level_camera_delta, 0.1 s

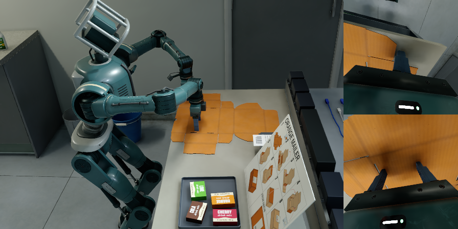R 37 987 1477, 1 100 0, 16 0 99, 80. L 0 989 1732, 1 100 0, 13 0 99, 0. Base. Camera 1001, -5 53 85, 100 9 0

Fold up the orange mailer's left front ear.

R500513500500500501500 L500501492500502500501 B500500500
